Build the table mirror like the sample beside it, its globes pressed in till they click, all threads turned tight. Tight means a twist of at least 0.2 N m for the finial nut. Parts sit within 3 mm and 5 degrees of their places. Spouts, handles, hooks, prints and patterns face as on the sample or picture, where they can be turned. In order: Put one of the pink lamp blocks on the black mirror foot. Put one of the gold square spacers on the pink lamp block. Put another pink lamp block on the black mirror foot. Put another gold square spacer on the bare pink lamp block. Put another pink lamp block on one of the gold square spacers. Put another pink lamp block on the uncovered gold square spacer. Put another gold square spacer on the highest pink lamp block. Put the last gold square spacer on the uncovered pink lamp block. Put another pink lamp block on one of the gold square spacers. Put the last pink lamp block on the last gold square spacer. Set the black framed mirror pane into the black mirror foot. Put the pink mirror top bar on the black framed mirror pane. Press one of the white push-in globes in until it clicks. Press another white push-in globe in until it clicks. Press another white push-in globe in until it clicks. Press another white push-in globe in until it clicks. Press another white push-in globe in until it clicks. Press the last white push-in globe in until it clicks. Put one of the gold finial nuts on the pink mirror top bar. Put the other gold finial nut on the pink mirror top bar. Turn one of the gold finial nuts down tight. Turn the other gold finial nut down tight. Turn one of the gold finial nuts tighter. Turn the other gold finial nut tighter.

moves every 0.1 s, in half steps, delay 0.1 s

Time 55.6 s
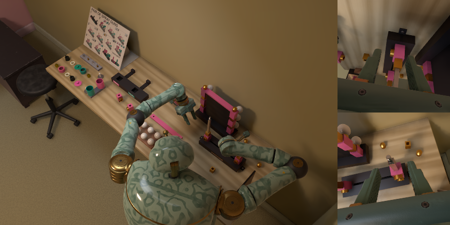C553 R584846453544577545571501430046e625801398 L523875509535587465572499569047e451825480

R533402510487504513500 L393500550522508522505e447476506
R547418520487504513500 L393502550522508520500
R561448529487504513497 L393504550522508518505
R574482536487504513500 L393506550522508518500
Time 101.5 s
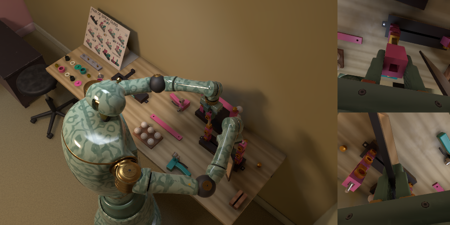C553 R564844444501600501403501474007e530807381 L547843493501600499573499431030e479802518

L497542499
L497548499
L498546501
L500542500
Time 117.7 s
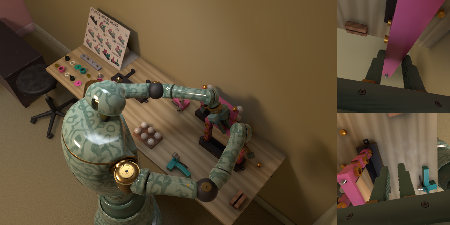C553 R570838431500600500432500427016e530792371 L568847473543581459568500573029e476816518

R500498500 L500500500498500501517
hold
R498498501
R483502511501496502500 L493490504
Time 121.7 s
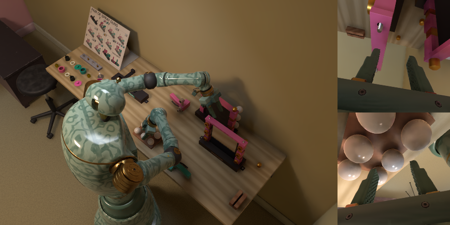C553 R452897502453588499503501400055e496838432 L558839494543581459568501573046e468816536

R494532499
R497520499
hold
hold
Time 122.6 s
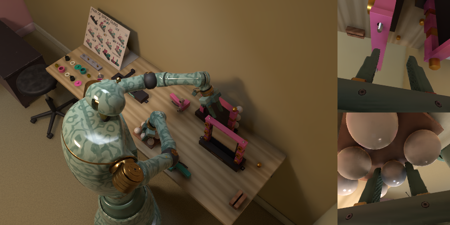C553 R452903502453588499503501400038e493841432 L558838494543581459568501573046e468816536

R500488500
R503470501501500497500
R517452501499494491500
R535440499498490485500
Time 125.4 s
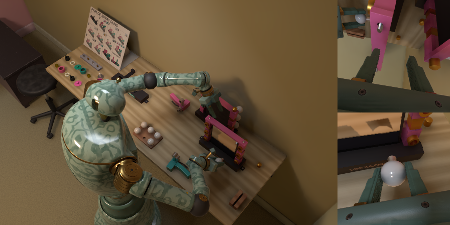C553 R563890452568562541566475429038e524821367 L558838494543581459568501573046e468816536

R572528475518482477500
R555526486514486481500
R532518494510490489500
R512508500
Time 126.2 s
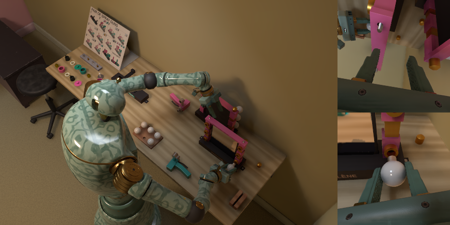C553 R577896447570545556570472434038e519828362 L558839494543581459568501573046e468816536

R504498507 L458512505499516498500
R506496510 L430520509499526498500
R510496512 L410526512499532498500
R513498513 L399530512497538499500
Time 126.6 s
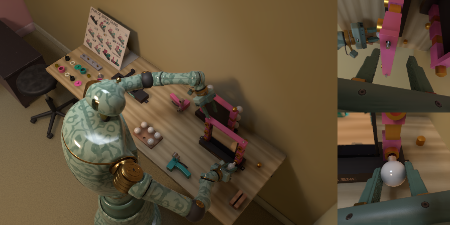C553 R579896449570545556570472434038e519828363 L548842495539580454577500564046e463820541

R513498513 L394532513497540499503
R514498515 L393532514497540499500
R511498514 L393532514497540499500
R514498515 L393534514497542502500
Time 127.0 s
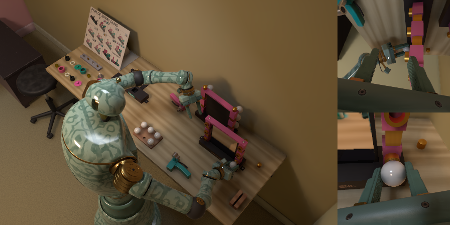C553 R581896451570545556570473434038e520828366 L526848498526579444591499541049e449827551

R514498515 L394536516497542502503
R512498511 L398540518497540502500
R507498507 L398540518496540500500e435518520
R502498503 L395540517496542500500e435516518
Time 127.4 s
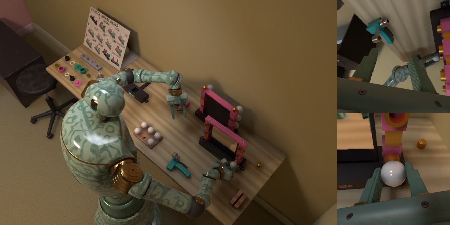C553 R581896451570545556570473434038e520828367 L504856501509578438599499514052e434831558

R499498498 L395540517497542502500
R497498499 L396542516498540501500
L394544515498540501500
L394546515497542502500
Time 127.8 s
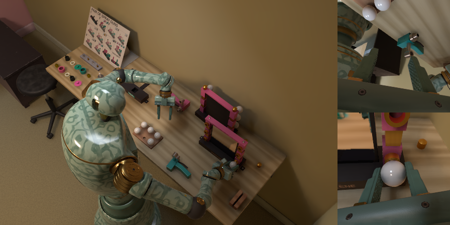C553 R581896451570545556570473434038e521828366 L483865505492577437599499485052e421833561

L395546514497542502500
L398550515497540502500
L400554514497540502500
L408560511497540502500
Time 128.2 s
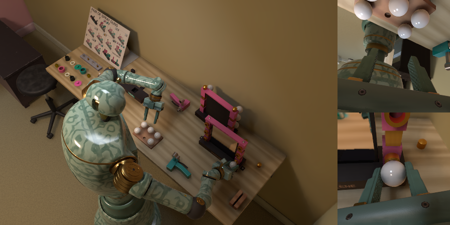C553 R581896451570545556570473434038e520828366 L462875508473576440591499458052e409833563

L415564509498540501500e466518488
L432560508499534503500e476522485
L450554503499526503500
L471536502500516500500
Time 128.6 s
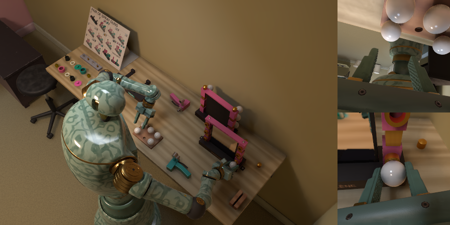C553 R581896451570545556570473434038e520828366 L446888510458574448577499436052e401836561

hold
hold
hold
L498512497501502502500
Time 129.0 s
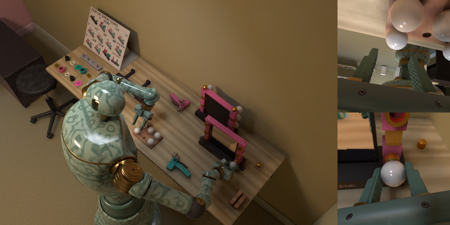C553 R581896451570545556570472434038e520828366 L444891510456574450574499432052e400838560

L497526495
L494538494
R499498498500500500518 L493542493
L493538493502500499500
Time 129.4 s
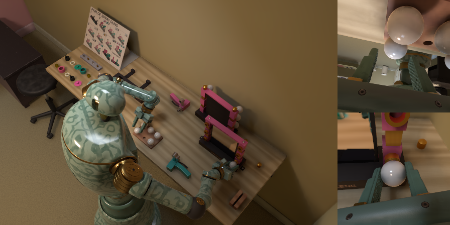C553 R581896451570545556570473434038e520828366 L443897509454574451573499432052e400840558

L495530496
L498516497
hold
hold
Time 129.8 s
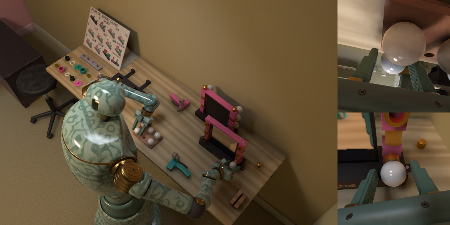C553 R581896451570545556570473434056e520828366 L442903508455574451573500432052e400844555

L498498501500500500460
L498500501500500500460
L500500500500500500461
L500500500
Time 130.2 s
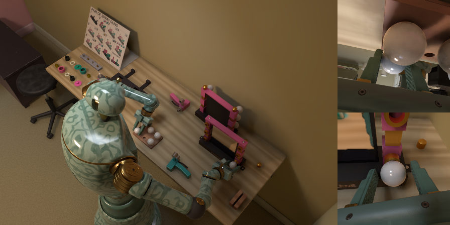C553 R581896451570545556570473434056e520828366 L442902508455574451573500432038e399843555

R497498499 L500496500
R491494494 L500482500502500499500
R481486486 L500466496503500498500
R475474480 L503450486509500492500
R475466480 L511440476515500486500
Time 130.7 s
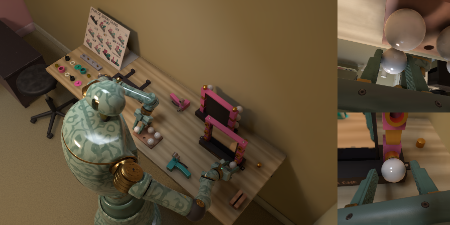C553 R578894449570545556570473434056e520827364 L442898507456576453573500432038e399842557

R481464486 L527442464520500480500
R490468492 L542450454524500478500
R495482496 L559464451524500475500e563522484
L570478450526500474500e580530473
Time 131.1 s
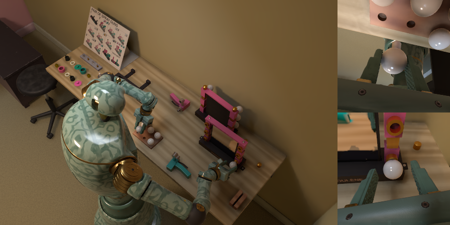C553 R575887446570545556570473434056e520823358 L449886500468588466573500432038e404839559

R500498500 L578490451528500473500e591528464
L584494454528500473500e595522459
L586498457528498473500e590516452
L586504460528498473500e587514447
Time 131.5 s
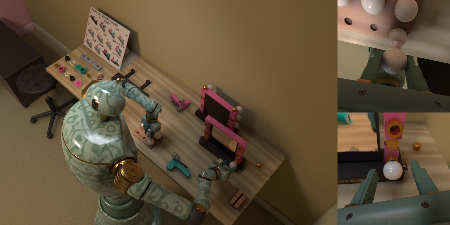C553 R575887446570545556570472434056e520822357 L465884490486598484573500432038e422845552

L588506463528500473500e581512444
L590508466528500473500
L592510470528500473500
L592514473528500473500
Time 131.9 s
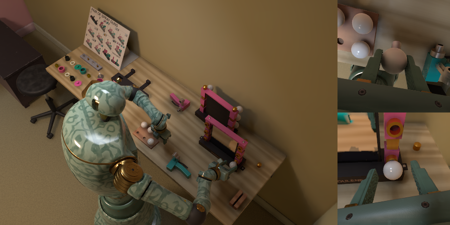C553 R575887446570545556570472434056e520822357 L484886482505600504574500432038e440847540

L591514475528500473500
L593516479527502471500e536512430
L595518485527502471500
L593520490528500473500
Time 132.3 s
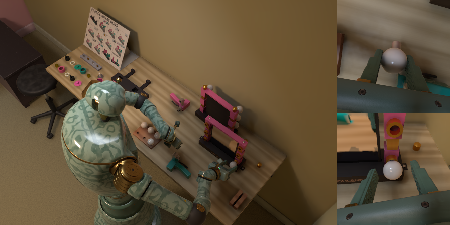C553 R575887446570545556570472434056e520822357 L504889477523594524573499432038e451848526

L593520498528500473500
L593522505528502473500
L589522517526502474500
L584522527524500475500
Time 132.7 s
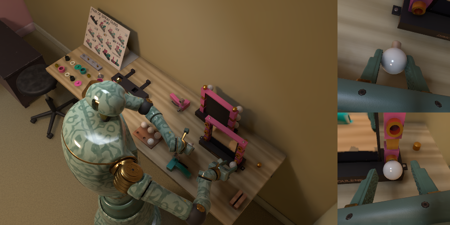C553 R575887446570545556570473434056e520822357 L524893476540581542573499432038e459845514

L570520531522500479500
L552516529517502482500
L526508519
L506506510503500498500
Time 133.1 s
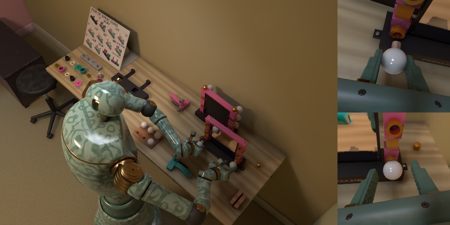C553 R575887446570545556570473434056e520822357 L537896481551568553573498432038e465841508

hold
hold
hold
hold
hold
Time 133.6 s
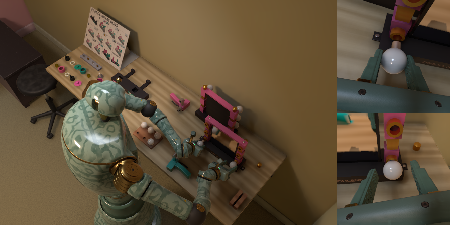C553 R575887446570545556570473434056e520822357 L537897482551567553573498432038e465841507

L497500502
hold
hold
hold
L504500502
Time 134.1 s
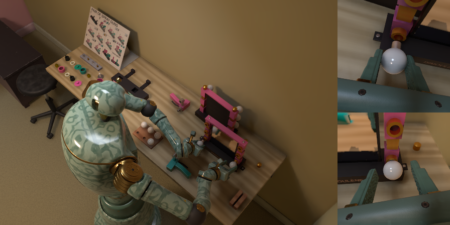C553 R575887446570545556570473434056e520822357 L537897482551567553573498432038e465841508

L507500507
L509500511
L510498512
L513498513
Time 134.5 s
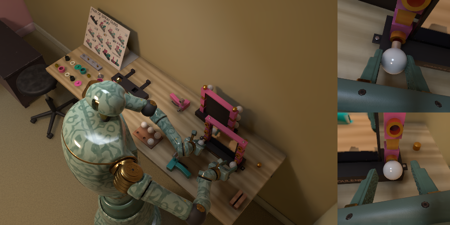C553 R575887446570545556570473434056e520822357 L539897484551567553573498432038e465841508

L514498515
L514500515
L512500516
L514498517
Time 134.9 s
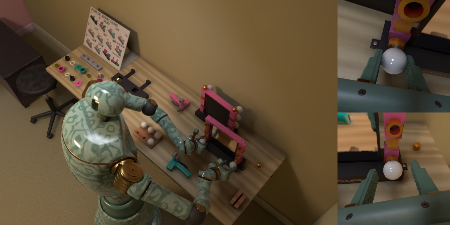C553 R575887446570545556570472434056e520822357 L541897486551568553573498432038e466839508

L514500517
L509500513
L505500508
L499500503
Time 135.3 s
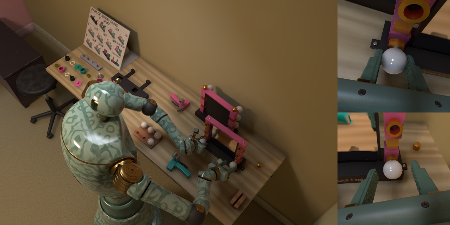C553 R575887446570545556570473434056e520822357 L541897486551568553573498432038e466839509

L497500499
L496500498
hold
hold
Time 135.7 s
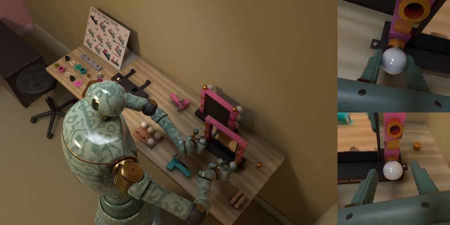C553 R575887446570545556570473434056e520822357 L541897486551567553573498432038e466840509

hold
hold
L497500499500500500518
hold
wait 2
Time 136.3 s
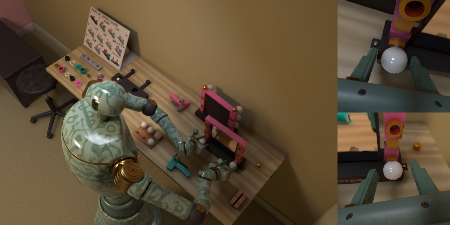C553 R575887446570545556570473434056e520822357 L541897486551567553573498432056e466840508

L497496499
L490486492e503496508
R498496501 L479474482e498500511
R490486504496506505500e512482507 L463462483497500502500e488508522
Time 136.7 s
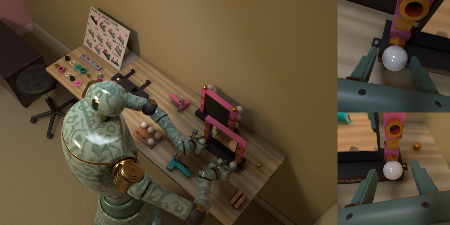C553 R575887446570545556570473434056e520822357 L539896484551567553573498432056e466840509

R480472510490512511500 L445452492493500504500e478516536
R465462520487518517500 L430452516493500507500
R452462526483522522500 L423458542491500508500
R441466530483524525500 L420468565490500511500
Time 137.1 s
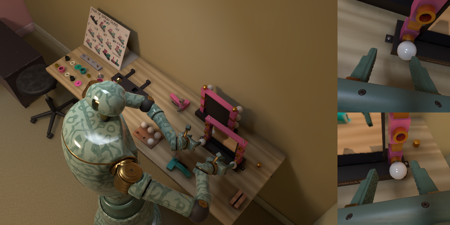C553 R570881448570554546566474429056e523817359 L527886485549572549573497432056e461843517

R437470535482526528500 L420474579489498512500
R432476538483526530500 L424478586489498512500
R429478538485526529500 L427482589489498512500e431482593
R428480539485524529500 L428486591489500512500e430470594
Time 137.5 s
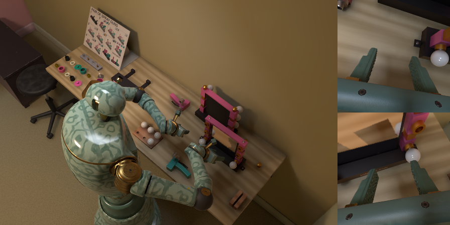C553 R557876456564572526557478421056e527814371 L511881501544579543573497432056e448845535

R428480539487526527500 L429486593489500512500
R426486540488526529500 L429488593489498512500
R427486542490526530500 L430490594489498512500
R424488541492526531500 L431492593489500512500
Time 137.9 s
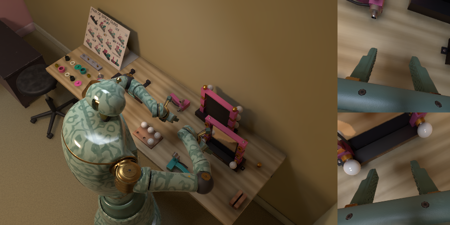C553 R542872463551586509547481414056e529812387 L497878520537585536573497432056e432838554

R424488541492526531500 L431490593489500512500
R423490542493526530500 L434490594489498512500
R423492542493526530497 L434490594489498512500
R423494542496524531500 L434492594489500512500
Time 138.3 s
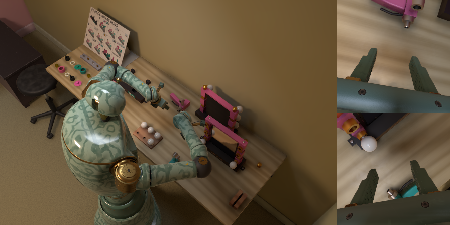C553 R526870472532595496534485407055e528808403 L483876540530591529573497432056e411825567

R423496542497524533500 L434492594488500510500
R424496544499526532500 L436492593488500510500
R422498545499526532500 L439492591489500509500
R422502545500524531500 L450494577492500510500
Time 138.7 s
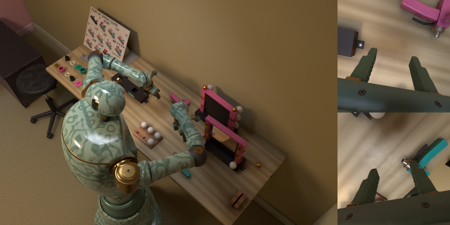C553 R510869481508599490519489402053e524807416 L470875560523595521573497432056e392809572

R422504545503524531500 L461494558493500507500
R425506546503524531500 L477498531
R425508546505524530500
R426512547506526532500
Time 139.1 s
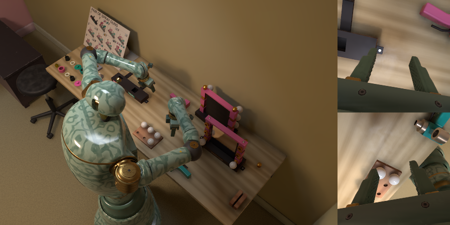C553 R494871491484598492504492400053e519810424 L463874570520597517573497432056e383800571

R426516547508526531500
R429522545508526531500
R431528544509524530500 L500498500
R435534544511524529500
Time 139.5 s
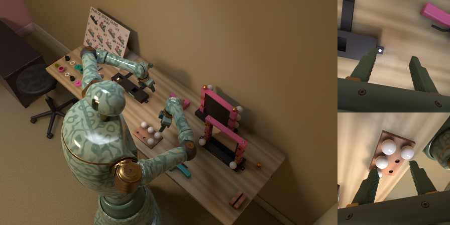C553 R479875501462592501486495401053e514818429 L463875570519597517573497432056e383800571

R440542540513526527500
R449552535513526527500
R459556529514524526500
R471552521514520522500
